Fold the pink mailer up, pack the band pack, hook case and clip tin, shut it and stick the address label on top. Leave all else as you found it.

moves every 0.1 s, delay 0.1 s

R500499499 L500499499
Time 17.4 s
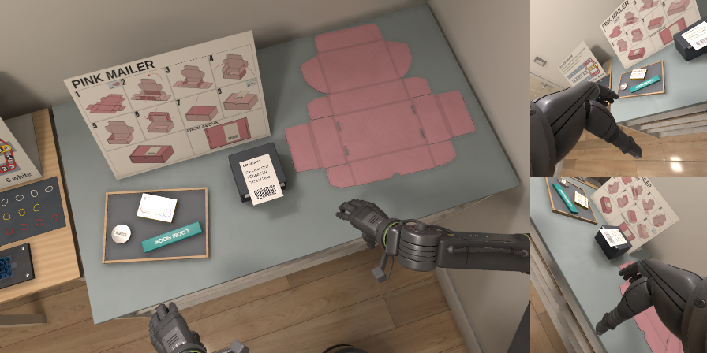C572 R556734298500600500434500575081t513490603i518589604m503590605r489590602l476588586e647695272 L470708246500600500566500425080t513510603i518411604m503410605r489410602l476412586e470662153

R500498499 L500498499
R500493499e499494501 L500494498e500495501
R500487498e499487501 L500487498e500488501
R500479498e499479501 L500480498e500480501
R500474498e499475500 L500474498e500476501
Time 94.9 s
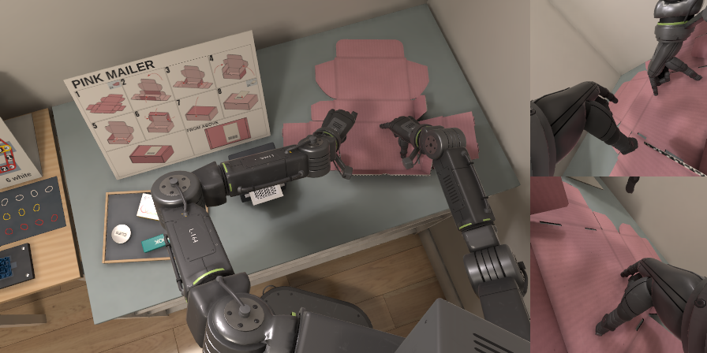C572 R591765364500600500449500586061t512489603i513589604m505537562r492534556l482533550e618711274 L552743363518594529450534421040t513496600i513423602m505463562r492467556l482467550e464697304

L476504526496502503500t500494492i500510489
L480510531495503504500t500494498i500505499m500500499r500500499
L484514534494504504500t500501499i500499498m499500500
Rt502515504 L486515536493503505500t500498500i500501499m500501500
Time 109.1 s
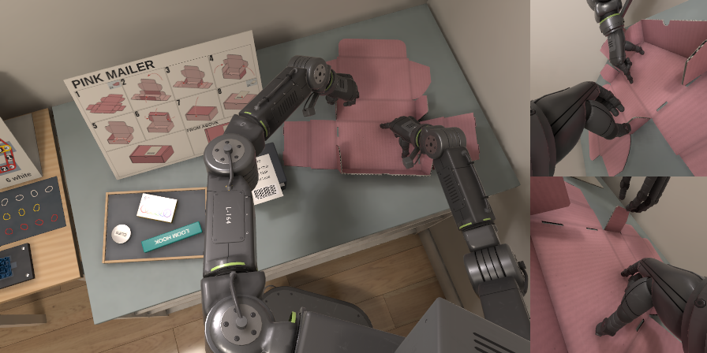C572 R591765364501600500450501587063t513488602i513591603m505537562r492534556l482533550e618711274 L552749382501599517400501501022t513478605i517443605m503443605r490442603l477441592e493687317

L500516500
hold
hold
hold
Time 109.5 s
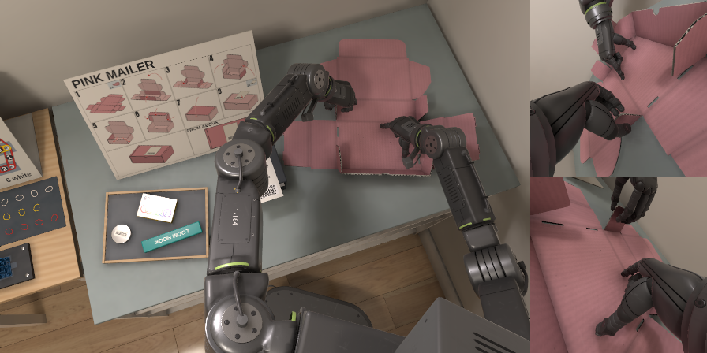C572 R591765364501600500450501587063t513488602i513591603m505537562r492534556l482533550e618711274 L552754382500598517400500501022t513478605i517443605m503443605r490442603l477441592e495689317

hold
hold
Ri502503498
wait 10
Rt502506501
Ri503503498
Ri503503498
Ri503502498
hold
hold
hold
hold
hold
hold
Rt502507502
hold
hold
R499513497
hold
hold
hold
hold
hold
Rt502506501
Rt503506501
hold
Rt503505501
hold
hold
hold
hold
hold
Ri503502499
hold
hold
hold
hold
Rt503506501
hold
Lt500499500i500501500r500502500l500501500
Lt500494500i500505500m500505500r500506500l500505500
hold
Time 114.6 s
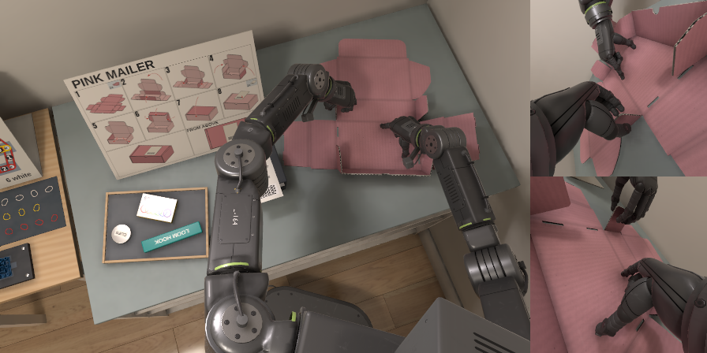C572 R591765364501600500450501586063t513488602i513591603m505537562r492534556l482533550e618711274 L552754382500598517400500501022t513478605i517444605m503443605r490443603l477441592e495689317

Lt500495500i500505500m500505500r500506499l500505500
Lt500495500i500505500m500505500r500506499l500506500
Lt500495500i500505500m500505500r500506500l500506500
Ri503503499 Lt500495500i500505500m500505500l500506500
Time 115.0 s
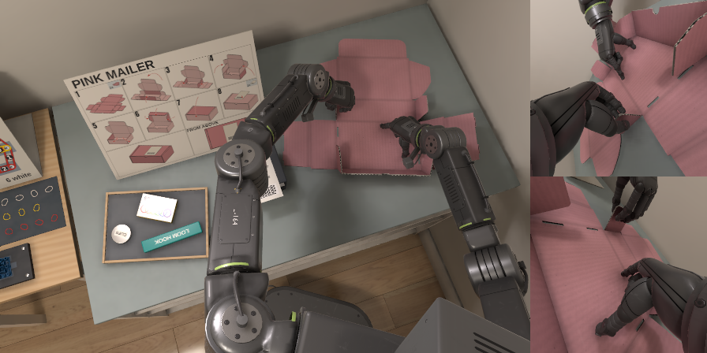C572 R591765364501600500450501586063t513488602i513591603m505537562r492534556l482533550e618711274 L552754382500598517400500501009t513471605i517450606m503450605r490451602l476448592e495689317

Lt500495500i500506500m500505500r500505500l501506500
Lt500495500i500506500m500505500r500505500l501505500
Rt503506502i503502499 Lt500498500i500504500m500501500r500505500l500505500
L500501501t502483493i499508496m500503498
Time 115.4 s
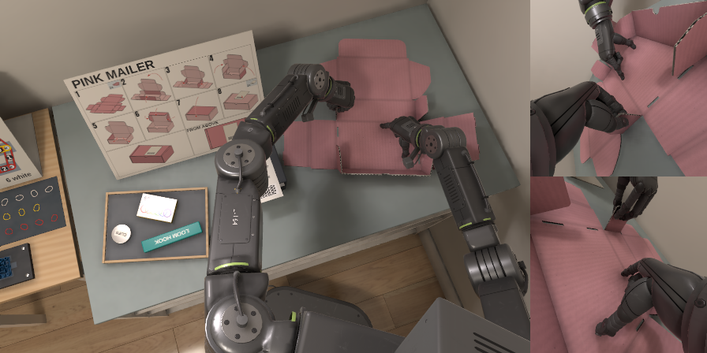C572 R591765364501600499450501586063t513488602i513591603m505537562r492534556l482533550e618711274 L552754382500598517400500501001t513468605i518455606m503455606r489456603l477455592e495689317

Rt503507502 Lt504469483i499514492m501506496r501504498
Ri503502499 Lt506462475i499519489m501509495r501506497
Lt505464476r501507496
Lt505464477i500521489m500510495l501502500
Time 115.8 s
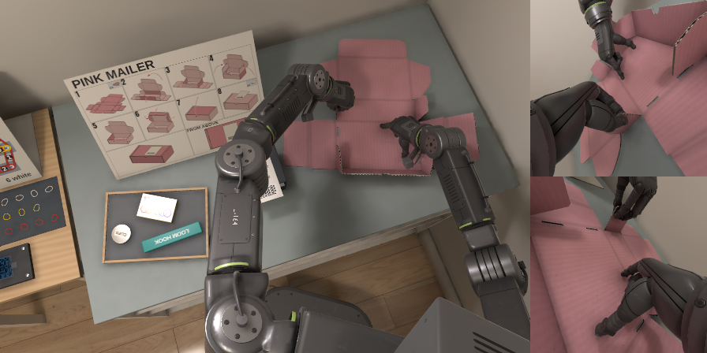C572 R591765364501600500450501586063t513488602i513590603m505537562r492534556l482533550e618711274 L552755382500598517400500502000t513465604i516456605m504456605r489456603l476457592e495689317

Lt505465477l501503499
hold
L501500499t505464477i498520489m501509495
L502499497
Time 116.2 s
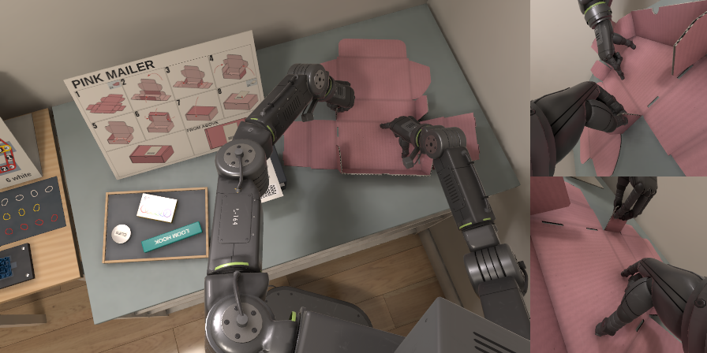C572 R591765364501600500450501586063t513488602i513590603m505537562r492534556l482533550e618711274 L552755382500598517400500502000t513466604i518456605m503456605r489457602l476459592e495689317

Ri503503498 L503499493e490496501
L503499489
Rt503507501 L502500485
L502501482500499499500
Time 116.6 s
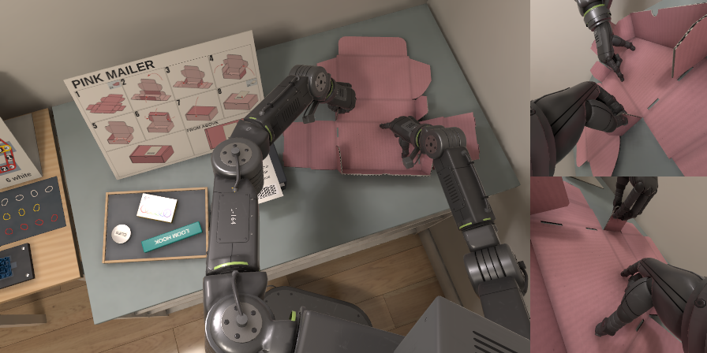C572 R591765364501600500449500586063t513487602i514590603m505537562r492534556l482533550e618712273 L553754380500598518400499502000t513466604i518457605m504456604r489457602l477458592e491688317

Ri501503498 L503504480501499499500
Ri500503498 L503507479
Ri500504498 L503511479500500500500
L502515480500500500500
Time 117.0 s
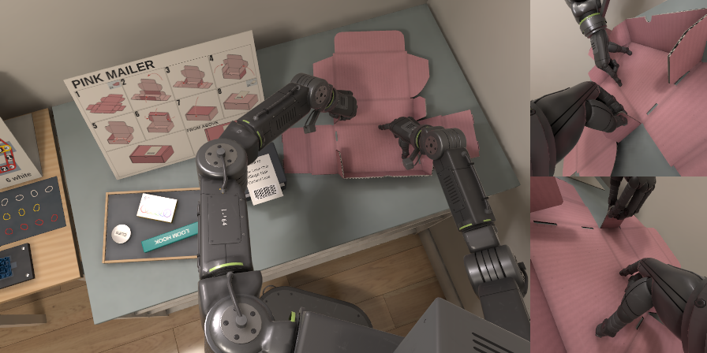C572 R591765364500600500449500586063t512487601i516590604m505537562r492534556l482533550e618712273 L554754375500598521400500501000t511466604i518457605m504457604r489458602l476458592e484688316

Ri499504498 L501519482500500500500t508464477i498519490m500507497
Ri497504498 L500522484500500500500t508464477i498520489m500508496r501505498
Ri496503497 L499523488
Rt505508502i498503498 L498523492499500500500
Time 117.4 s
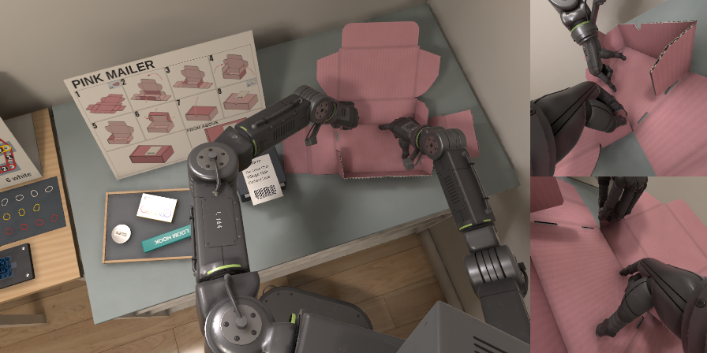C572 R591765364500600500449500586063t512488602i516591603m505537562r492534556l482533550e618712274 L555757369500597523400500501000t511465604i518455606m503456604r489458602l477458592e481689315

Ri497503498 L498523496
Ri496502498 L498523500
Rt505508502i496502498 L498524502t504468479i498525487m502510495
Ri496502498 L497525502
